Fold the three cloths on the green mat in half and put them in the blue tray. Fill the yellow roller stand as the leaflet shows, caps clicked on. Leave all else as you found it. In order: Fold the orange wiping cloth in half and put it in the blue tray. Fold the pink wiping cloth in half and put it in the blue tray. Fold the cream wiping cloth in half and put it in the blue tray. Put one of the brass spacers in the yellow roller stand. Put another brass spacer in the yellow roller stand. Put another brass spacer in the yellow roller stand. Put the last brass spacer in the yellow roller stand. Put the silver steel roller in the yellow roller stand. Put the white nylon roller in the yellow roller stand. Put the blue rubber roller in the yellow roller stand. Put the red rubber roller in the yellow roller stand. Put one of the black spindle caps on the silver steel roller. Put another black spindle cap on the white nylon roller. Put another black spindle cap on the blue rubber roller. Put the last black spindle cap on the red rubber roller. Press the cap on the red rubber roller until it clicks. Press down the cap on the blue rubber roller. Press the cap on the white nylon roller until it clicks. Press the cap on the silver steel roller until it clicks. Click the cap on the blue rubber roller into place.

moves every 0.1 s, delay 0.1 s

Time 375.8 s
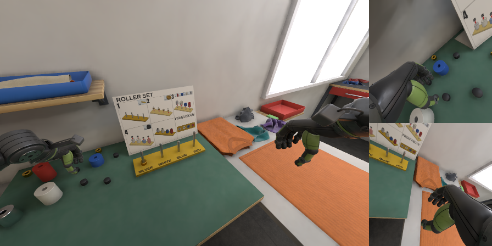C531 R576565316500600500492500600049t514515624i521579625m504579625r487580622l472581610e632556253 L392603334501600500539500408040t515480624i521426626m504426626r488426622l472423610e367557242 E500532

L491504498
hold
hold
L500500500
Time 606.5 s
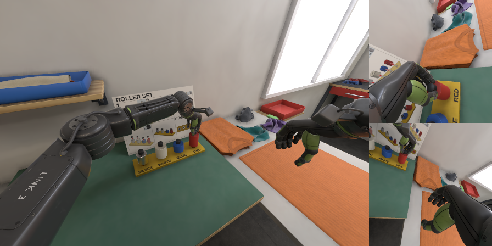C531 R576565316500600500492500600049t514515624i521579625m504579625r487580622l472581610e631556253 L514594382500600500453500412019t515470624i521438625m504435625r487441621l473440610e445547311 E500532

Lm500502499
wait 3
L499499499
L499498499
L499498499
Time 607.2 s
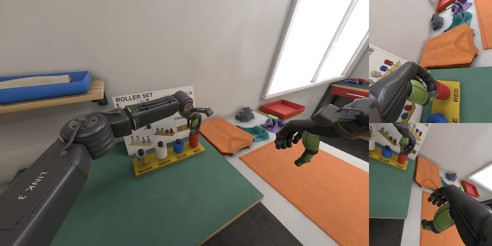C531 R576565316500600500492500600049t514515624i521579625m504579625r487580622l472581610e631556253 L514594382500600500453500412018t515470624i522438625m504435625r487443621l472441610e445547311 E500532

L499497499
L499496499
hold
hold
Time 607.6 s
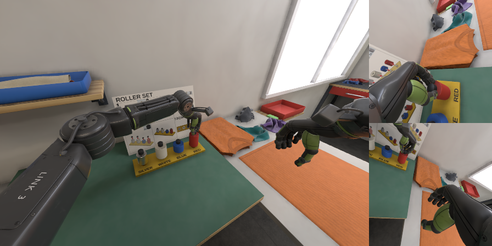C531 R576565316500600500492500600049t514515624i521579625m504579625r487580622l472581610e631556253 L514593382500600500453500412018t515470624i522438625m504435625r487443621l472441610e445546311 E500532

hold
Lt500497500
Lt500499500i500501500m500501500
Lt500501500i500499500m500499500r500499500l500499500
Lt500503500i500496500m500496500r500496500l500496500
Lt500505500i500494500m500494500r500494500l500494500
Lt500506500i500492500r500490500l500489500
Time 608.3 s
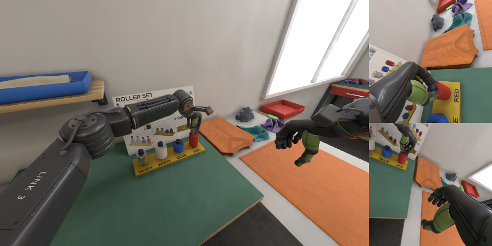C531 R576565316500600500492500600049t514515624i521579625m504579625r487580622l472581610e631556253 L514593382500600500453500412023t515472625i522436625m504433625r487441621l472439610e445546311 E500532

Lr500489500
Ll500492500
L499500499
Li499500500
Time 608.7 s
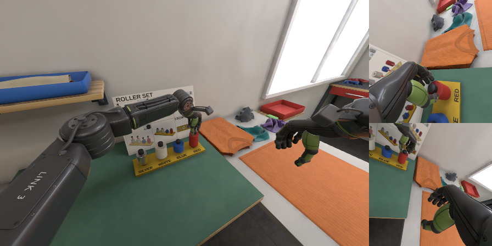C531 R576565316500600500492500600049t514515624i521579625m504579625r487580622l472581610e631556253 L514593382500600500453500412033t515477625i522429626m504429625r487429621l472428610e445546311 E500532

hold
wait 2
L499496499
L499491499
L498488499
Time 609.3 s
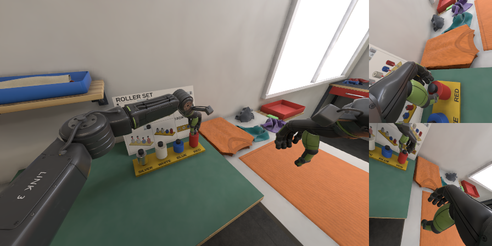C531 R576565316500600500492500600049t514515624i521579625m504579625r487580622l472581610e631556253 L514592382500600500453500412034t515478625i521429625m504429625r487429621l472426610e445545311 E500532

L496488498501500499500
L493490497504499496500e483492498
L490494495507498494500
L485496492511497492500
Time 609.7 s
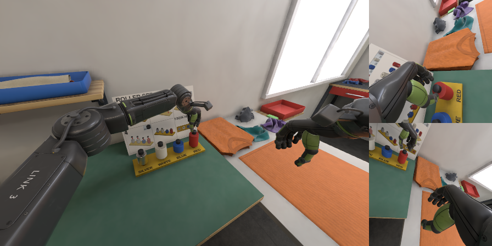C531 R576565316500600500492500600049t514515624i521579625m504579625r487580622l472581610e631556253 L512587382503600504454505411034t515478625i521429625m504429625r487429621l472426610e438543310 E500532

L483497491513497490500
L481498490512497490500
L481500489510497491500
L481502489506496494500
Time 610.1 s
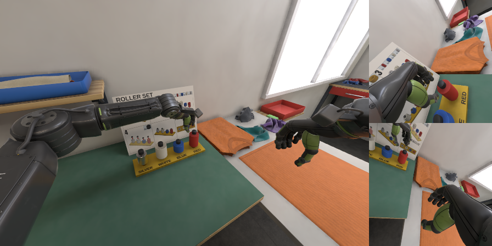C531 R576565316500600500492500600049t514515624i521579625m504579625r487580622l472581610e631556253 L505585379516596523461527412034t515478625i521429625m504429625r487429621l472426610e420543306 E500532

L482504490503495497500
L481508490501495499500e483501493
L479512489500495500500
L482512491499496500500
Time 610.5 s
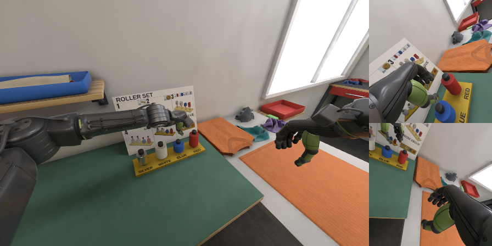C531 R576565316500600500492500600049t514515624i521579625m504579625r487580622l472581610e631556253 L497588375518594528468533411034t515478625i521429625m504429625r487429621l472426610e412545303 E500532

L488510493499497500500
L493506496
hold
hold
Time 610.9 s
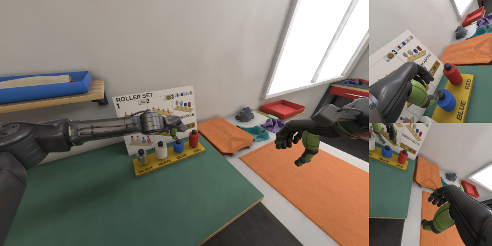C531 R576565316500600500492500600049t514515624i521579625m504579625r487580622l472581610e631556253 L492591373517594528472532410034t515478625i521429625m504429625r487429621l472426610e409547302 E500532

hold
Lt504498500i501496500m500499500
Lt528486498i502477500m500488503r500495501
Lt547465486i503455492m499465503r499478502l497490499
Lt546447469i505440475m500438490r497455496l493476494
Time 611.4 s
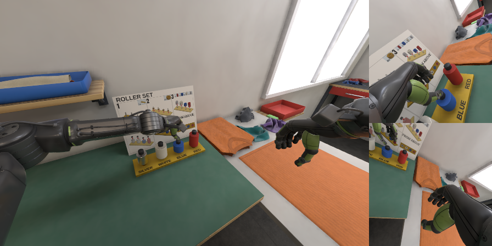C531 R576565316500600500492500600049t514515624i521579625m504579625r487580622l472581610e631556253 L492591373517594528472532410040t545464622i523404625m504413629r487420623l471424610e409547302 E500532

Lt519440457m500441480r496444484l490463485
Lt494452463i502478484m501458476r497457480l492465480
Li501491491r498478485l495476482
Lt493491494i499499499m500494495l498490491
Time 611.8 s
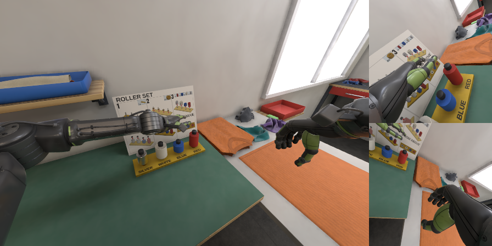C531 R576565316500600500492500600049t514515624i521579625m504579625r487580622l472581610e631556253 L492591373517594528472532410030t562400576i527360600m504350606r483362605l461381590e409546302 E500532

Lt498506506i493521517m499522515r500507505l500498498
Lt494521512i490555529m499570519r502545518l501518512
Lt482534511i493581521m501598485r506586498l510560513
Lt467541500i498569506m503576456r507583460l516578483
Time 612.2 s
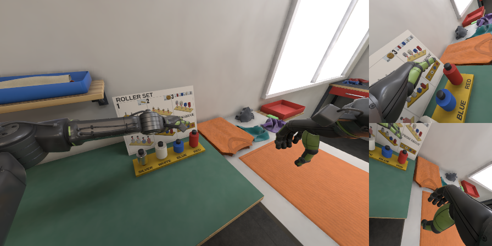C531 R576565316500600500492500600049t514515624i521579625m504579625r487580622l472581610e631556253 L492591373517594528472532410000t558411585i516413628m504423621r486413620l464405602e409547302 E500532

Lt466542497i501536498m502533457r504548450l514557462
Lt467544494i500512498l509519464
Lt470542491i499505499m500502493l503502485
Lt472542490m500501495r500500494l501501494
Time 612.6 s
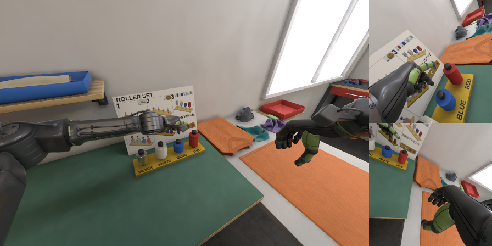C531 R576565316500600500492500600049t514515624i521579625m504579625r487580622l472581610e631556253 L492591373517594528472532410000t551413591i515441627m506456578r490461571l478461563e409547302 E500532

Lt473542490i498505499m500501498l500500497
L500503499t475541490m500500498r500499497
L500505499t486545483
L499507499i498502499
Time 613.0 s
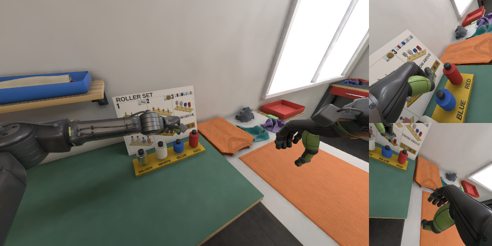C531 R576565316500600500492500600049t514515624i521579625m504579625r487580622l472581610e631556253 L492592373517594528472532410000t530446582i516445626m506457574r490460566l477461560e409547302 E500532

L499507499t494510500i498502499
L499507499t497504499i499504499
L499507500i499504499
L499508500t498501499i500504499
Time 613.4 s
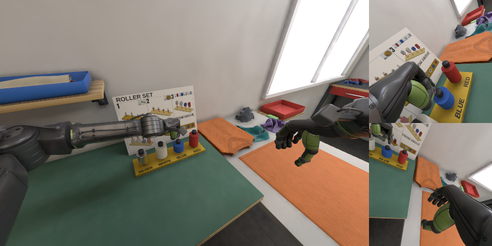C531 R576565316500600500492500600049t514515624i521579625m504579625r487580622l472581610e631556253 L492595373517594528472532410000t524456580i516448626m506457574r490460566l478461560e409549302 E500532

L499507499i500503499
L500505499
hold
L499501499t499499500
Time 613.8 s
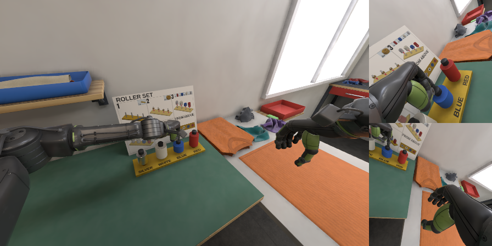C531 R576565316500600500492500600049t514515624i521579625m504579625r487580622l472581610e631556253 L492597373517594528472532410000t522456580i517451625m506457574r490460566l478461560e409550302 E500532

L499501499i500501500
hold
hold
hold
L499502499
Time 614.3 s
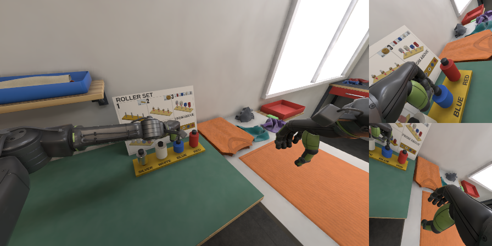C531 R576565316500600500492500600049t514515624i521579625m504579625r487580622l472581610e631556253 L492597373517594528472532410000t521456580i517453624m506457574r490460566l478461560e409550302 E500532

L499503498
L499503498
L499503499
L500503499
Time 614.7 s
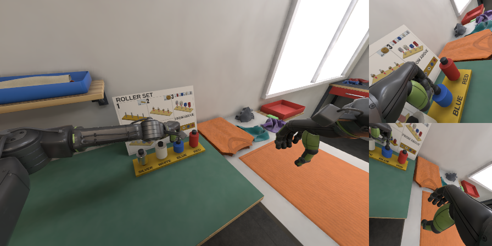C531 R576565316500600500492500600049t514515624i521579625m504579625r487580622l472581610e631556253 L492598372517594528472532410000t521456580i517453624m506457574r490460566l478461560e409551302 E500532

L500503498
L499505498
L499506499i500499500
L499507499
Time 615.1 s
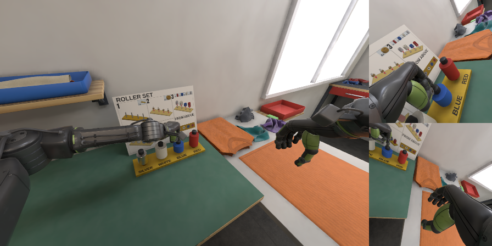C531 R576565316500600500492500600049t514515624i521579625m504579625r487580622l472581610e631556254 L492598372517594529472533410000t521456580i517452624m506457574r490460566l478461560e408552303 E500532

L499508499
L499509499i500498501
hold
L499510498
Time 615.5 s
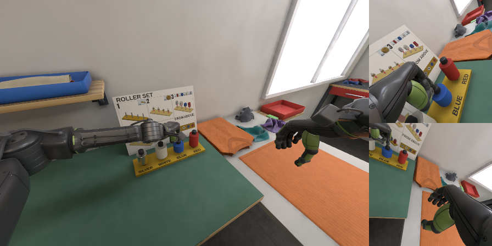C531 R576565316500600500492500600049t514515624i521579625m504579625r487580622l472581610e631556254 L492598372518594529472534410000t521456580i517451625m506457574r490460566l478461560e408552303 E500532

L500510499i499500500
Li500502499
hold
hold
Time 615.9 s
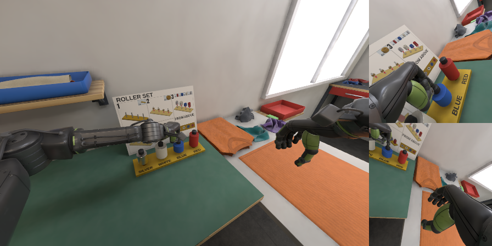C531 R576565316500600500492500600049t514515624i521579625m504579625r487580622l472581610e631556254 L492598372518594530472534410000t521456580i517450625m506457574r490460566l478461560e408552303 E500532

Li499500500
Li500499500
L499509499i500501500
L499508500
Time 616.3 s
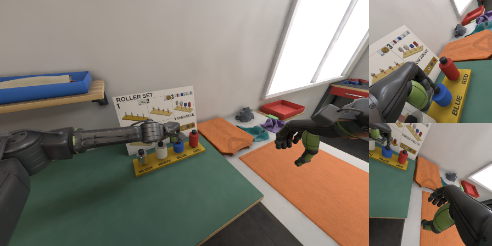C531 R576565316500600500493500600049t514515624i521579625m504579625r487580622l472581610e632556254 L492598372518594530472534410000t521456580i517449625m506457574r490460566l478461560e408552303 E500532

L499507500
L500505501i501505498e503495501
L499504501i501505498e503495501
L499503500e502499501
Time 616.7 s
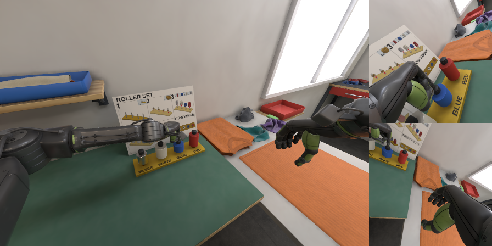C531 R576565316500600500492500600049t514515624i521579625m504579625r487580622l472581610e631556254 L492598372518594529472533410000t521456580i517452624m506457574r490460566l478461560e409550303 E500532

L499501499499500501500i500502499
L499498499
L500495499i500501500
L500494499i500499501
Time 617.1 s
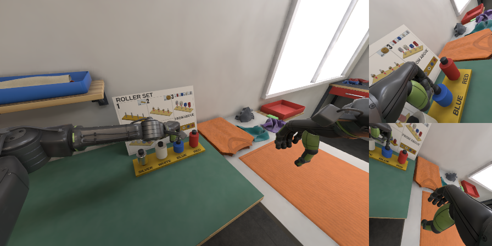C531 R576565316500600500492500600049t514515624i521579625m504579625r487580622l472581610e631556253 L492597372517595528472532410000t521456580i518454624m506457574r490460566l478461560e409550302 E500532

L500495499i500499501
hold
Li500499500
L499500500
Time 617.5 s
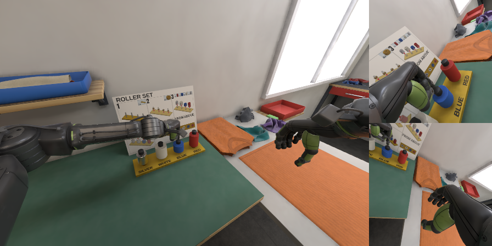C531 R576565316500600500492500600049t514515624i521579625m504579625r487580622l472581610e631556253 L492596372517594528472532410000t521456580i518454624m506457574r490460566l478461560e409549302 E500532

hold
hold
L499502499
L499503499
L500505500i499498501
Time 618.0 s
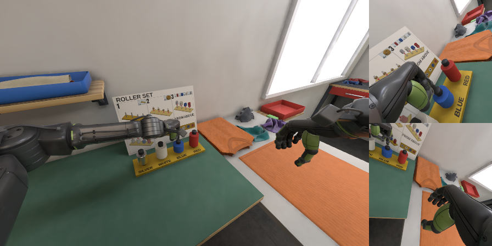C531 R576565316500600500492500600049t514515624i521579625m504579625r487580622l472581610e631556253 L492596372517594528471532410000t521456580i518454624m506457574r490460566l478461560e409549302 E500532

L499505500
L499505500
L499505499
L499505499
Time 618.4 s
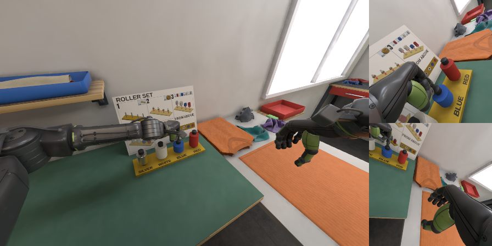C531 R576565316500600500492500600049t514515624i521579625m504579625r487580622l472581610e631556253 L492598373517594528471532410000t521456580i517452624m506457574r490460566l478461560e409550302 E500532

L499505499
L499505499
L499507499
L499508499
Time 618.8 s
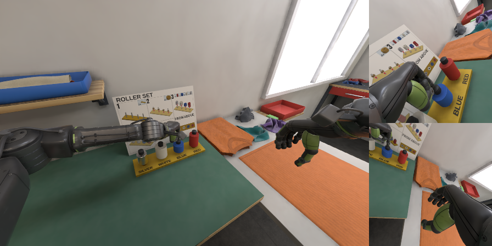C531 R576565316500600500492500600049t514515624i521579625m504579625r487580622l472581610e631556254 L492598373517594529471533410000t521456580i517452625m506457574r490460566l478461560e409551303 E500532

L499509499
L499510499
L499510499
L499510499i500502499
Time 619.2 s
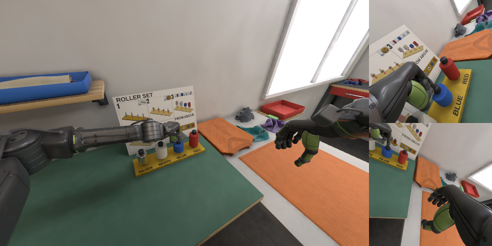C531 R576565316500600500492500600049t514515624i521579625m504579625r487580622l472581610e631556254 L492598373517594529472533410000t521456580i517450625m506457574r490460566l478461560e409552303 E500532

Li501503499
L499510499
Li501504499
Li500502499
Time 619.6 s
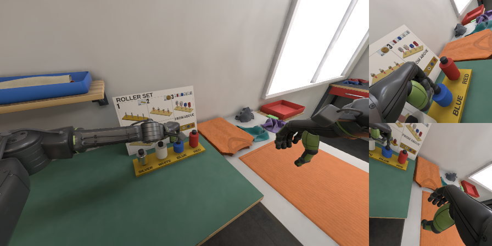C531 R576565316500600500492500600049t514515624i521579625m504579625r487580622l472581610e632556254 L492599373517594530472533410000t521456580i517450625m506457574r490460566l478461560e408552303 E500532

Li500504499
Li500504499
hold
L499510498i501504498
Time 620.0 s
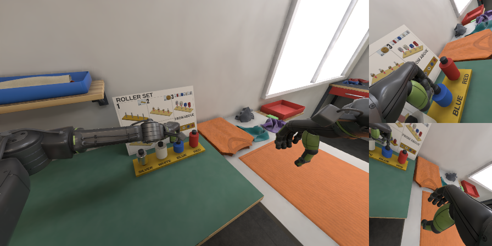C531 R576565316500600500492500600049t514515624i521579625m504579625r487580622l472581610e631556254 L492599373517594529472533410000t521456580i517451625m506457574r490460566l478461560e408552303 E500532

hold
L499510497i500503499
Li500502500
L498511497
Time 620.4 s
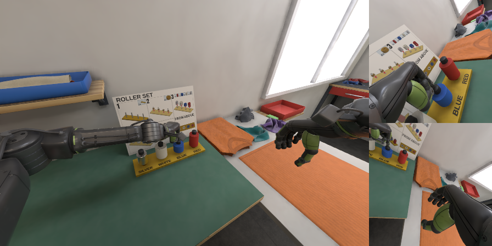C531 R576565316500600500492500600049t514515624i521579625m504579625r487580622l472581610e631556254 L492599372517594530472534410000t521456580i517451625m506457574r490460566l478461560e408552303 E500532

L498512497i501504499
L498513498i501505498
Li501506498
hold
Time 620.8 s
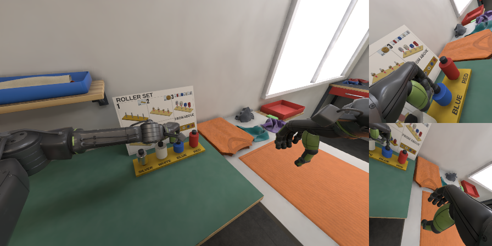C531 R576565316500600500492500600049t514515624i521579625m504579625r487580622l472581610e631556254 L492599372517594530472534410000t521456580i517450625m506457574r490460566l478461560e408552303 E500532

Li501506498
L499513498
Li501507498
hold
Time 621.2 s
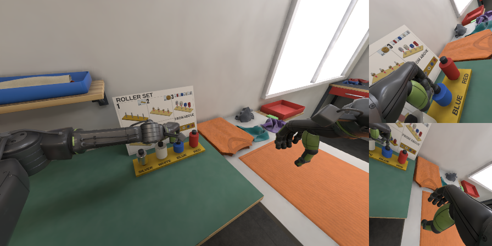C531 R576565316500600500492500600049t514515624i521579625m504579625r487580622l472581610e631556254 L492599372518594530472534410000t521456580i517451625m506457574r490460566l478461560e408552303 E500532

Li501506498
L499514498i501507497
Li501508497
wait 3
Li501509497
L499513498
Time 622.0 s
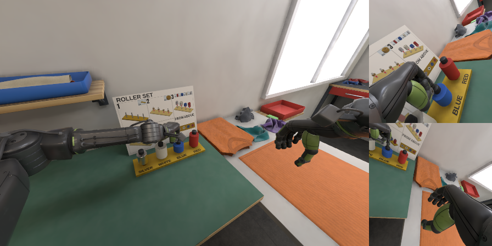C531 R576565316500600500492500600049t514515624i521579625m504579625r487580622l472581610e631556254 L492599372518594530472534410000t521456580i517450625m506457574r490460566l478461560e408552303 E500532

L499511498i502510496
L499509499i501508497
L499507498
L499506497
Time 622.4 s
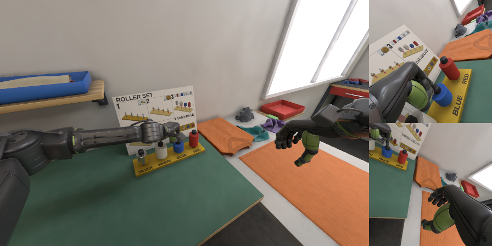C531 R576565316500600500492500600049t514515624i521579625m504579625r487580622l472581610e631556253 L492599372517594529472533410000t521456580i517453624m506457574r490460566l478461560e408552302 E500532

L499504498
L499501498
L499499498i501506498
L500497499i501506498
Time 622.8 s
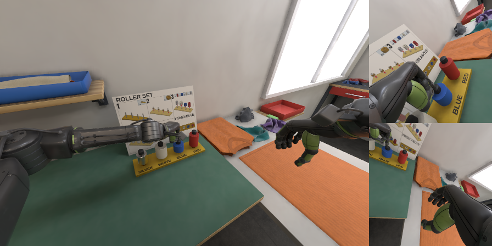C531 R576565316500600500492500600049t514515624i521579625m504579625r487580622l472581610e631556253 L492598372517594528472532410000t521456580i518456623m506457574r490460566l478461560e408551302 E500532

L500495500i500503499
L500494500i499498501
L500495500i499496502e502493500
Li500498501
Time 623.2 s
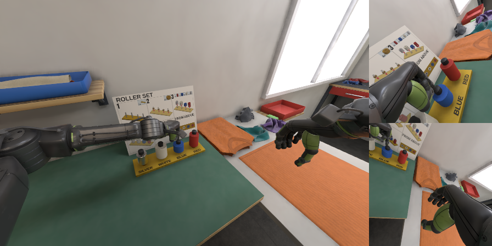C531 R576565316500600500492500600049t514515624i521579625m504579625r487580622l472581610e631556253 L492596372517594528471532410000t521456580i518455624m506457574r490460566l478461560e409549302 E500532

L499500499i500497501
hold
hold
L500500500498500501500
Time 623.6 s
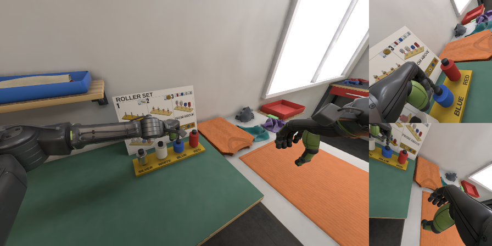C531 R576564316500600500492500600049t514515624i521579625m504579625r487580622l472581610e631556254 L492595372517594528471532410000t521456580i518452625m506457574r490460566l478461560e409548302 E500532

L501499500495500503500
L502498501493500504500
L503498501491500505500
L503498501491499506500
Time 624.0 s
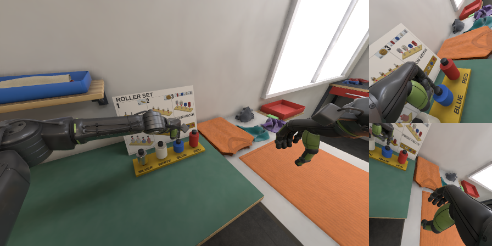C531 R576565316500600500492500600049t514515624i521579625m504579625r487580622l472581610e631556254 L492595372511598518470521407000t521456580i518452625m506457574r490460566l478461560e413545304 E500532

L503498501491500506500
L502497501491500505500
L502497500491500505500
L502498500493500504500
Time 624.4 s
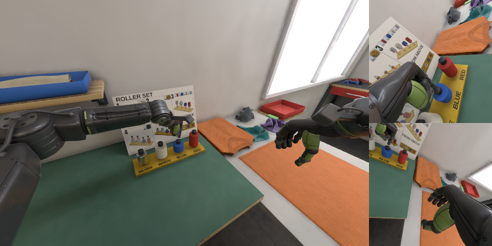C531 R576565316500600500492500600049t514515624i521579625m504579625r487580622l472581610e631556254 L493594372503600504469505405000t521456580i518452625m506457574r490460566l478461560e420541306 E500532

L501499500495500503500
L500500500
hold
hold
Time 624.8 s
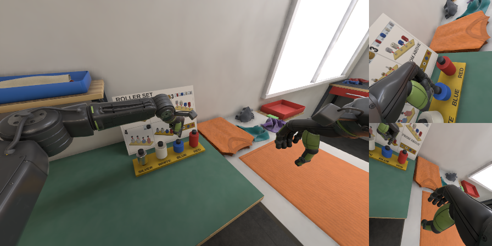C531 R576565316500600500492500600049t514515624i521579625m504579625r487580622l472581610e631556254 L494593372500600499469500405000t521456580i518452625m506457574r490460566l478461560e423541306 E500532

hold
Lt499500508i499492502m500500504r500500501
Lt498509529i499473505m499496521r500502513l501502505
Lt495533542i501459503m498475542r499492537l500500526
Lt495551532i504454497m498451543r497456552l497475546
Lt497544513m499444526r498439539l493440536
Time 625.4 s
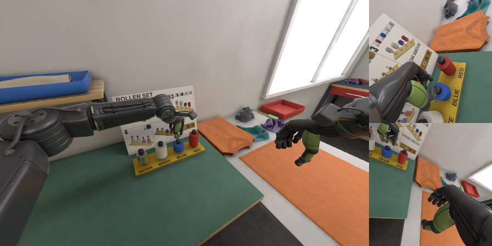C531 R576565316500600500492500600049t514515624i521579625m504579625r487580622l472581610e631556254 L494593372500600500469500405049t517486624i518410628m504433618r489449607l477459591e423541306 E500532

Lt499526500i503484496m500467508r499450515l494439513
Lt499511498m500482500r500473500l499465497
Lr500488498l501488496
Ll500495498
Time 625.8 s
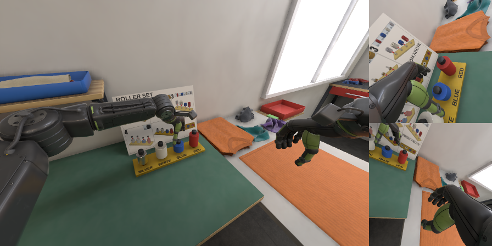C531 R576565316500600500492500600049t514515624i521579625m504579625r487580622l472581610e631556254 L494593372500600500469500405096t515512623i521396625m504395625r488396622l472399604e423541306 E500532

Lt500495501i500506501m500506500r500505499l500503502
Lt500488501i500512501m500512500r500512500l500509504
Lt500485501m500512500r500512500l500507503
Lt500487500i500507498m500512500r500512500l500507503
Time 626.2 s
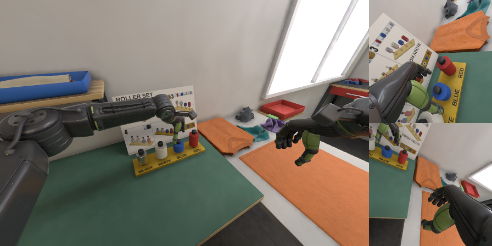C531 R576565316500600500492500600049t514515624i521579625m504579625r487580622l472581610e631556254 L494593372500600500469500405079t515501624i521408626m504405625r488405622l472406607e423541306 E500532

Lt500488500i500507499m500512500r500512500l500514502
Lt500487500i500511500m500512500r500512500l500517502
Lt500488500i500513500m500512500r500512500l500513500
Lt500490500i500512500m500512500r500511500l500504500
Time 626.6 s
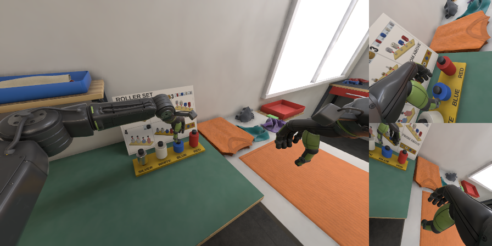C531 R576565316500600500492500600049t514515624i521579625m504579625r487580622l472581610e631556254 L494593372500600500469500405050t515485624i521419626m504420625r488420622l472423609e423541306 E500532

Lt500498500i500502500m500501500r500504500
Lt501483497i500508499m500504499r500503500l500502500
Lt500499500i500501500m500501500r500502500
Lt501486497i500510498m500507499
